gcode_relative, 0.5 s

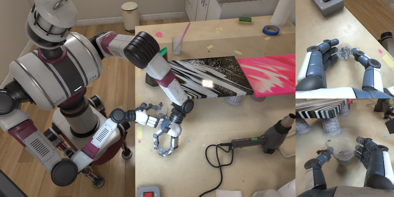R 472 261 40, 50 81 -31, 85 -53 0, 58, tips 0 -40 145, 23 37 147, 0 36 147, -23 34 147. L 599 114 32, 7 -73 -68, -100 -9 0, 35, tips 0 26 144, 23 -23 146, 0 -26 147, -23 -24 146. Camera 855 -186 861, -47 45 -76, 74 67 -6

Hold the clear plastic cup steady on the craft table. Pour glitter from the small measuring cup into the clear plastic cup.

T1 G91 G1 X-0.3 Y0.0 Z0.3 A0.0 B0.0 C0.0 S66.6
T1 M100 (thumb) 0.0 -8.2 0.8
T1 M100 (index) 0.0 6.2 0.2
T1 M100 (middle) 0.0 6.7 0.1
T1 M100 (ring) 0.0 5.8 0.1
T2 G91 G1 X0.0 Y0.1 Z0.0 A0.0 B0.0 C0.0 S42.8
T2 M100 (thumb) 0.0 6.3 0.6
T2 M100 (index) 0.0 -4.8 -0.1
T2 M100 (middle) 0.0 -8.4 1.0
T2 M100 (ring) 0.0 -4.7 -0.1
